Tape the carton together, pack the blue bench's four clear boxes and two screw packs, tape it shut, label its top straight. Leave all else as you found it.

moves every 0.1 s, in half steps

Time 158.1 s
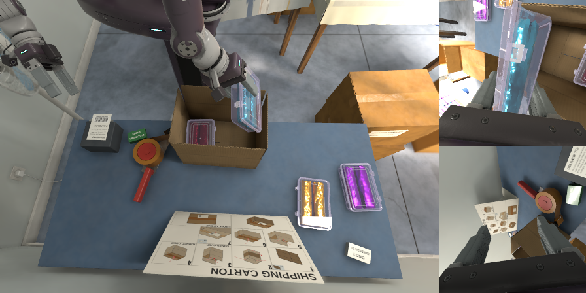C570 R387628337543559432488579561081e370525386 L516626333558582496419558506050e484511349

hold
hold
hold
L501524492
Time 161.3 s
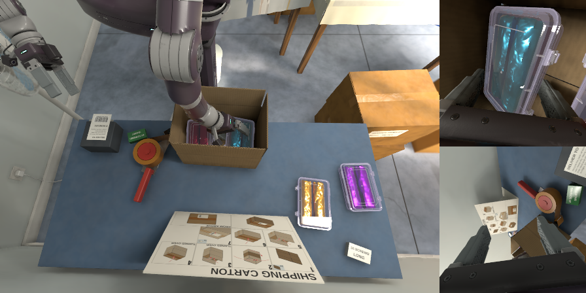C570 R387628337543559432488579561081e370525386 L513693331557582496418557506094e478578324

L490444503
L495462502
L499486502
hold
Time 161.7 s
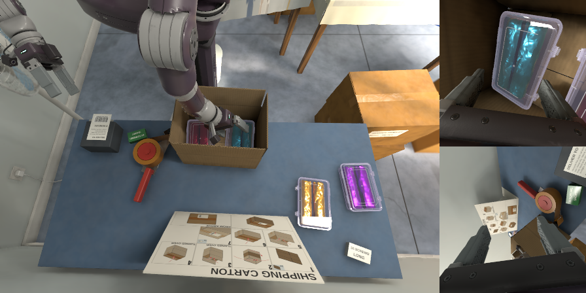C570 R387628337543559432488579561081e370525386 L511686331557582496418557506094e476570324

hold
L497454501500500500489
L491406501500500500478
L489388502
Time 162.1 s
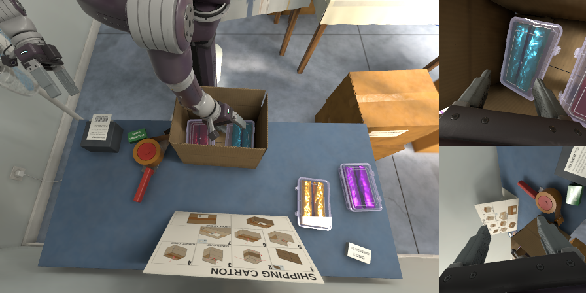C570 R387628337543559432488579561081e370525386 L510673331557582496418557506072e476560326

L490388503501500498488
L491388501
L492390499500500500492
L492396493498496499500
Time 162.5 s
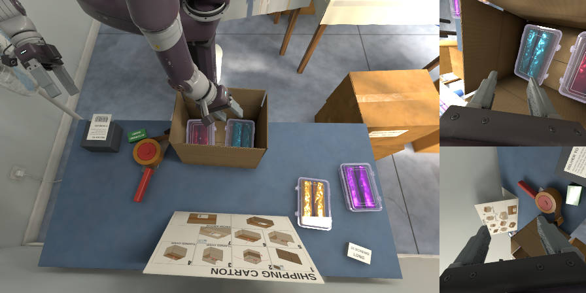C570 R387628337543559432488579561081e370526386 L507650331557582495418557505052e475536333

L495402479494492500504
L500426439482478504500
L506448398470464508504
L513462377464456511500
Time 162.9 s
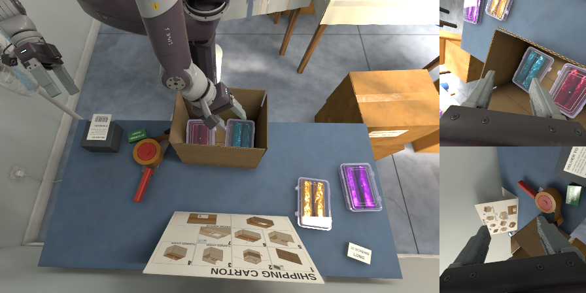C570 R387628337543559432488579561081e370526386 L507635316554584493417552481060e479521338

L519464373464456513505
L523468379466458513500
L526472388469460515505
L531482405473462516500
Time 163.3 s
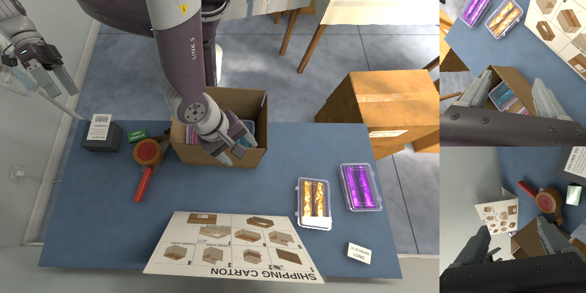C570 R387628337543559432488579561081e370525386 L511630293548587490422536449070e486520335

L535494419477464517504
L540510433483466519500
L544526447488464521506
L545550469494462523500
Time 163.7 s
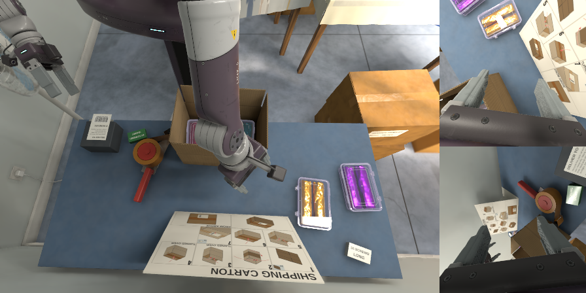C570 R387628337543559432488579561081e370525386 L520634277535593492438516423080e494526328

L544572490497462527507
L541594510502458530500
L537612521503456533507
L538620519498454535500
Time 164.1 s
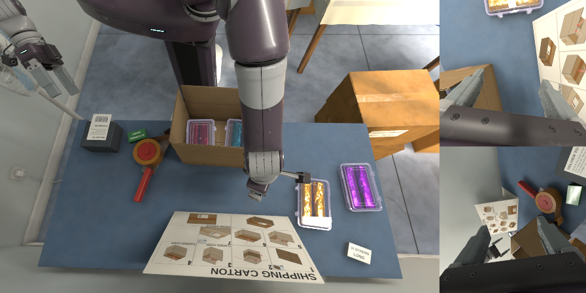C570 R387628337543559432488579561081e370525386 L528655279513599502462507408094e507542321

L539612509494456534500
L526570505495472521500
L509526505
hold
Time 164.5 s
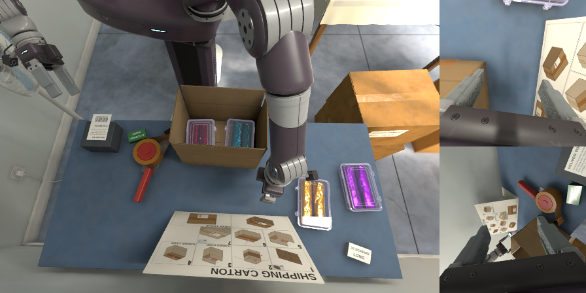C570 R388628337543559432488579561081e370525386 L533668279500600500478500403094e517556319

hold
hold
hold
B501503502
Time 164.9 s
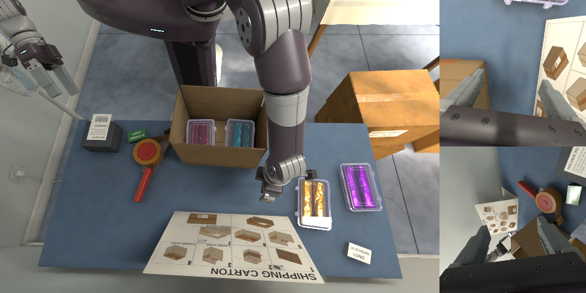C570 R387628337543559432488579561081e370525386 L532667279500600500478500403094e517556319

B502511507
B504523514
L504502499 B506535520
B508546527
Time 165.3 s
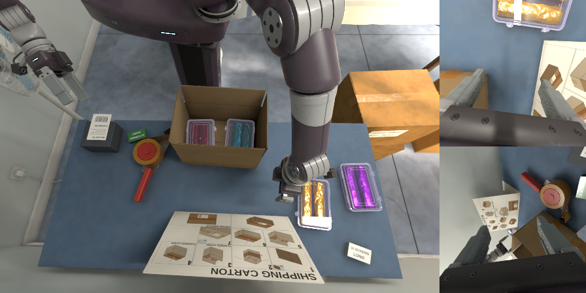C570 R400628329546559434486579560081e379525379 L548667278501600500482500402094e529556318

B509554532
B509560535
B509562537
B509562537
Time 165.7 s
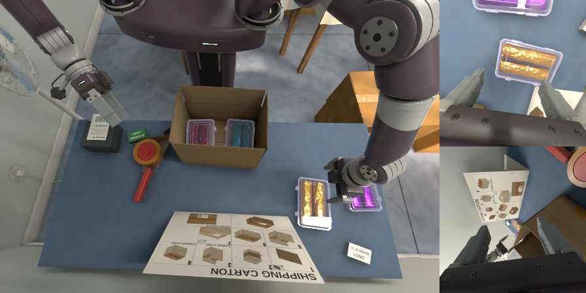C570 R436628314553559439479579558081e406525362 L587668279500600500493500400094e562556316

B509559536
B509554533
B508547529
B506538522
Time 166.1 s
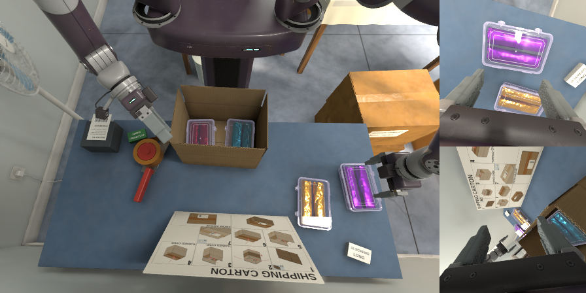C570 R464628304558559444474578556081e434525348 L618668282500600500501500400094e593555318

B504527516
B503514509
hold
hold
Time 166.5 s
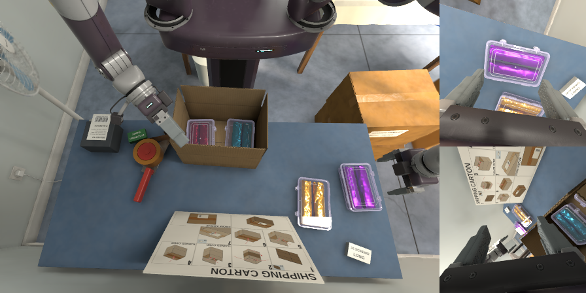C570 R473628302559559446472579555081e442526344 L628668284500600500504500400094e602555319

hold
hold
hold
hold
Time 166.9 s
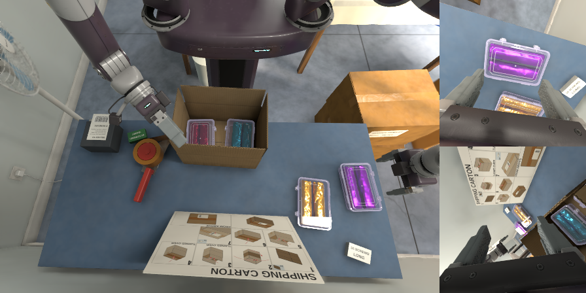C570 R473628301560559446472579555081e443525344 L627668284500600500504500400094e602556319

hold
hold
hold
L494530498
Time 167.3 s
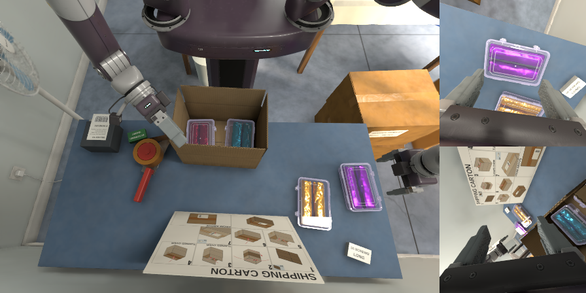C570 R473628302560559446472579555081e443525344 L628668284500600500504500400094e602556319

L493566495500502500500
L491580495
L492578493498502499500
L489572494498502499500
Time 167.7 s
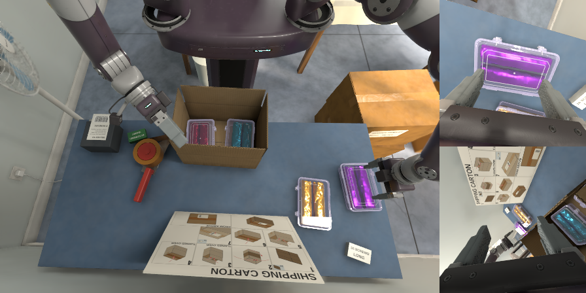C570 R473628301559559446472579555081e443525344 L626685282500600500503500400094e603570317

L491564497
L494548498
L497532501
L499516502
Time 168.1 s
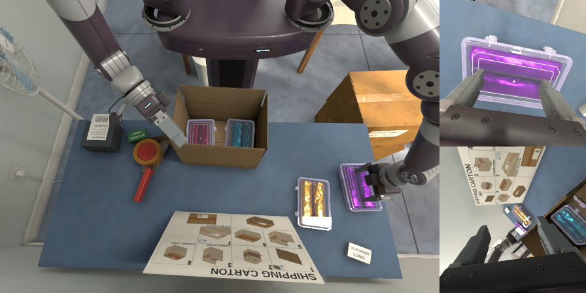C570 R473628302559559446472579555081e443525344 L625695282500600500503500400094e602581316

hold
hold
hold
L499502502498486499500
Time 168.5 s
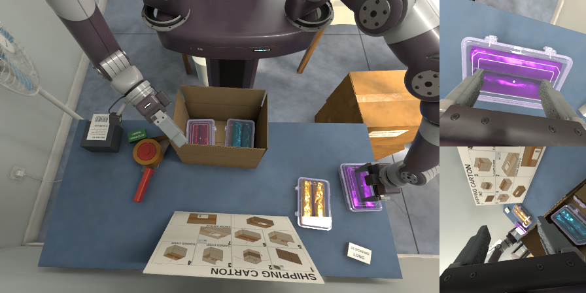C570 R473628302560559446472579555081e443525344 L625694282500600500504500400094e602582316

L501502503498470499500
L499504504498462499500
L499504504498462499500
L497504503498462499500
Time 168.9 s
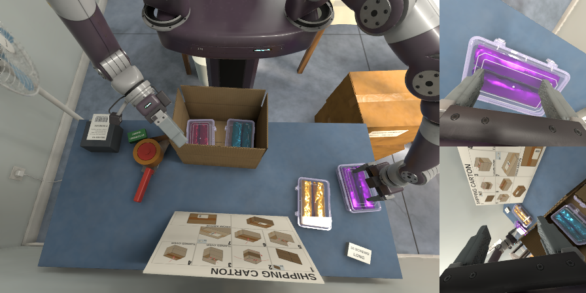C570 R473628302560559446472579555081e443526344 L626694282500600501529501404094e602582316

L499504502498462499500
L499504502497462501500
L501502503497462501500
L501502504498462499500
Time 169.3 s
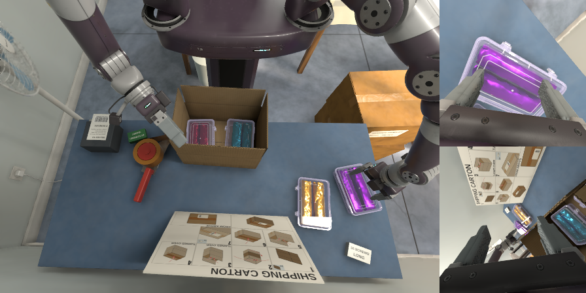C570 R473628301560559446472579555081e443526344 L626694282499600501554501416094e602582317

L501502504498462499500
L501502504498462499500
L501502503499460497500
L499502502498460499500
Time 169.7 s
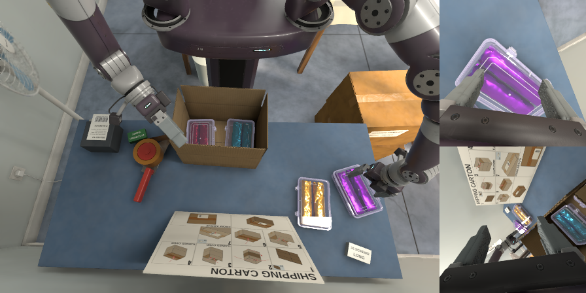C570 R473628302560559446472579555081e443525344 L626694283500600501575501434094e603582317

L499502502498462499500
L501502503498462499500
L501502503498462499500
L501502503499462497500
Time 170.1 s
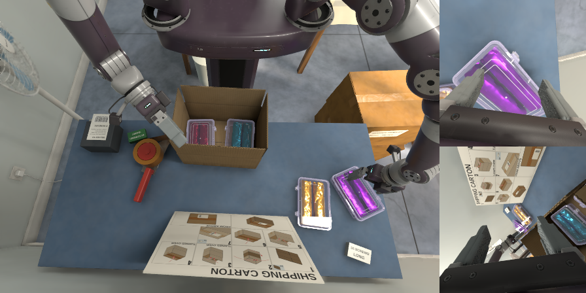C570 R473628301560559446472579555081e443525344 L627694283499600500590501457094e603582317

L499502504499462497500
L499502504498462499500
L501504503498462499500
L501502503498462499500
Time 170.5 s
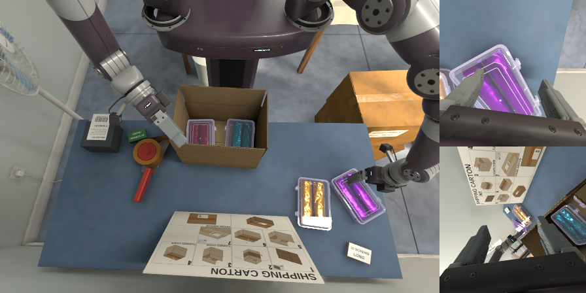C570 R473628302560559446472579555081e443525344 L627695284499600500598501479094e603582317

L501502503499462497500
L501502503499462497500
L499502502499462497500
L501502503498462499500
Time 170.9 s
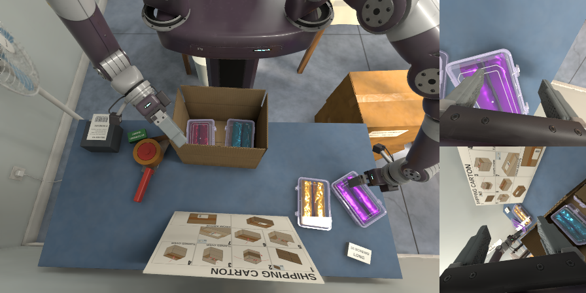C570 R473628302560559446472579555081e443525344 L627694284500600500600500510094e603582318

L501504503498462499500
L501502503499462497500
L501502503499462497500
L502502501501462498500
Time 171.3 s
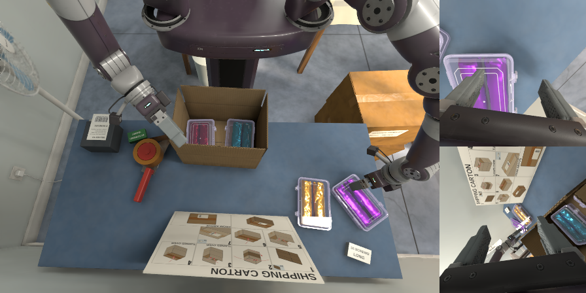C570 R473628302560559446472579555081e443525344 L627695284499600500593501537094e604581318

L504502501501464498500
L502502501499476497500
hold
hold
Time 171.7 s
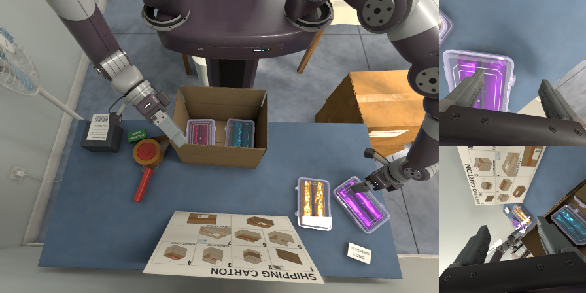C570 R473628302560559446472579555081e443525344 L628695284499600500587501549094e604582318

L501482498
L501466490497500497472
L504468463486500491500
L507482437477500486460
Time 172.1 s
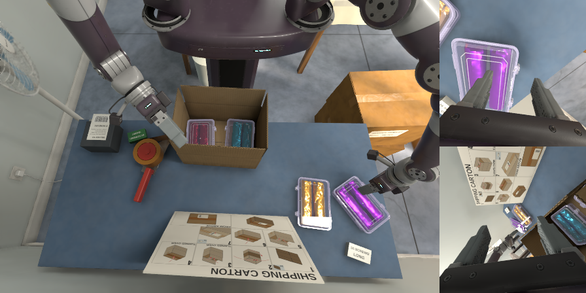C570 R473628301559559446472579555081e443525344 L628690279504600493587500549055e603577317

L508490422474500484474
L508494416472500484460
L509494414470498483473
L509496419470500483486
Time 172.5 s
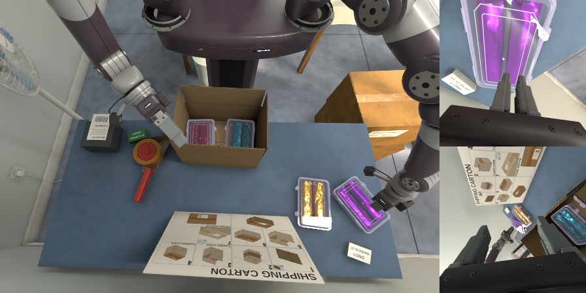C570 R473628301559559446472579555081e443525344 L630689263514596476587500549013e599580314

L506500434476500485500
L503508455482500490500
L502518475489500494500
L501522492
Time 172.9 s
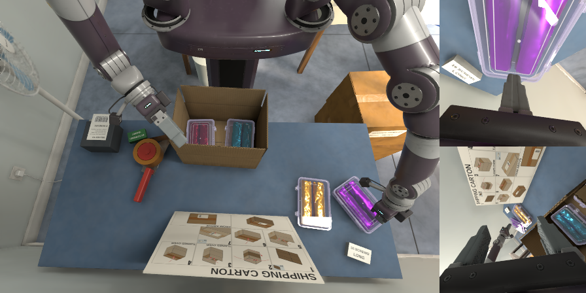C570 R473628301559559446472579555081e443525344 L631691252521591464587500549000e596587314

L497516501
hold
hold
L514500515498486506500
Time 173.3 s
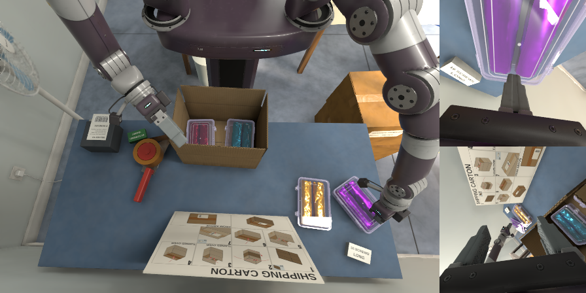C570 R473628302559559446472579555081e443525344 L631693252521590463587500549000e596590314

L528500529495470509500
L534500535492464510500
L534500537492466510500
L532500541494466511500
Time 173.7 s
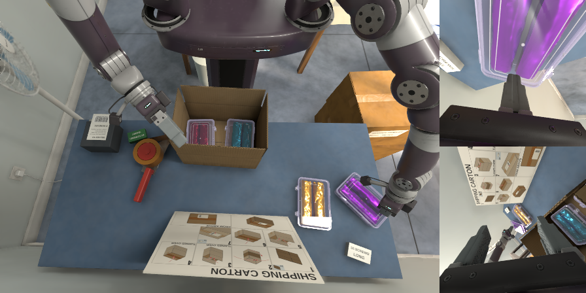C570 R473628302560559446472579555081e443525344 L639693258523590464571510570000e600588316

L530500542494464511500
L527500545492464510500
L524500546492464510500
L521500550492464510500
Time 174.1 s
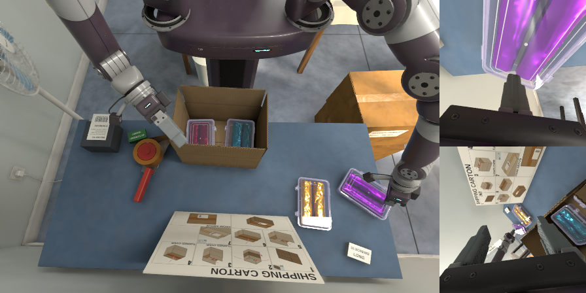C570 R473628301560559446472579555081e443525344 L644693267526590466549518585000e604586319

L518500551494464511500
L516500552494464511500
L511500555492464510500
L506500555492464510500
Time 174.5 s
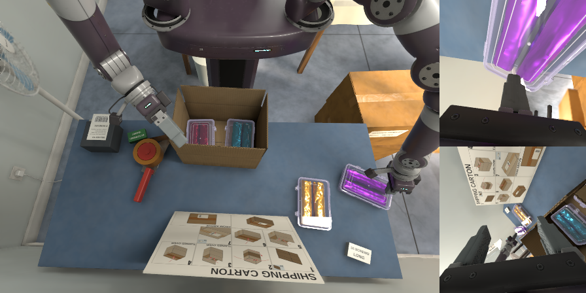C570 R473628301560559446472579555081e443525344 L647693277528591468523526594000e607583323

Re499500502 L504500556490464509500e491506544
L502502556490466509500
L498502554493468508500
Re499500502 L496502535496480505500e495500520
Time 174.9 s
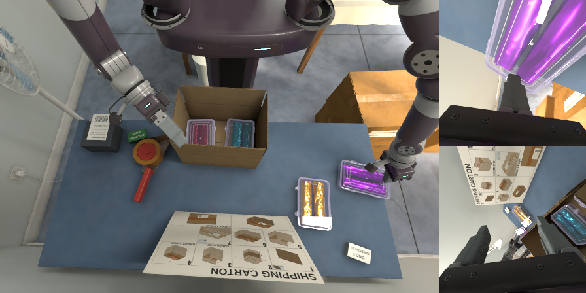C570 R473628302560559446472579555081e443526344 L648693286530590470499532595000e605583330

Le496504511
hold
hold
L500470506
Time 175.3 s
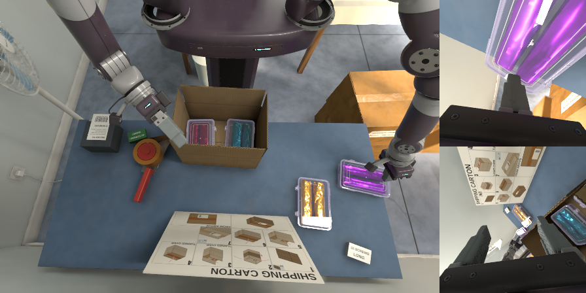C570 R473628301560559446472579555081e443526344 L648693287530591470498532595000e605583332

L506438506501498498510
L532424511491494488507e493450525
Re503500499 L557432524482490479500e473492565
L579438540474488470505
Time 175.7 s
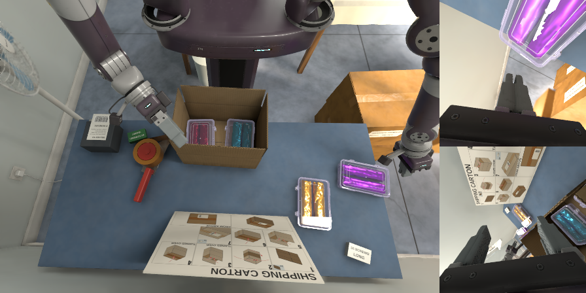C570 R473628301559559446472579555081e443526344 L656679290541584464496541591004e603575338

L587446549471488467512
L554466540471496481500
L508486526470508500505
L468496519470520513500
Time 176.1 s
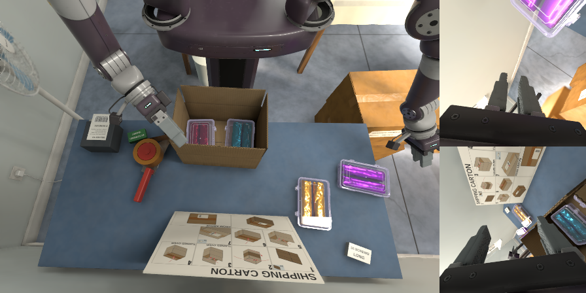C570 R473628302559559446472579555081e443526344 L666673297550571451499557582021e605575348

L443496516469526521506
L423494520472532526500
L407492525476538528505
L395490529477544528500
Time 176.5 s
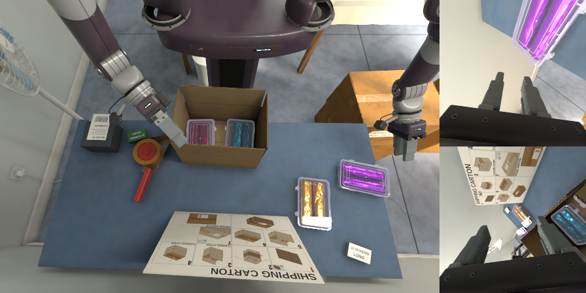C570 R473628302560559446472579555081e443526344 L651673302525566429505572569032e612571355

L387486533477546528504
L383480538478548526500
L384474542479548522500
L421480532487534514500
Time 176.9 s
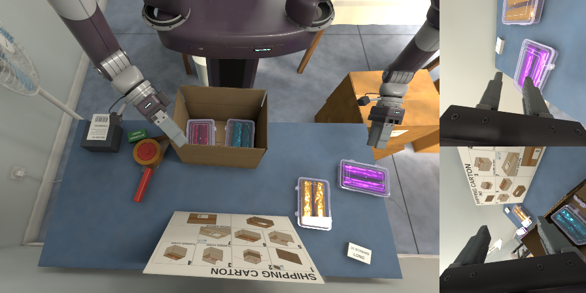C570 R473628302560559446472579555081e443526344 L625669311484555418512584553036e617571364

L468492514494516506500
L493498502
hold
hold
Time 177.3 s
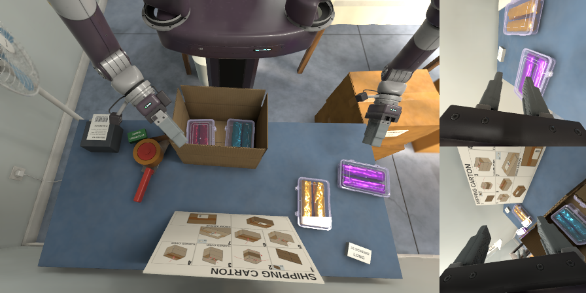C570 R473628302559559446472579555081e443526344 L624668311480553418513585552036e618572365

hold
L517530493
L536560487500498500500
L546574484500496500500
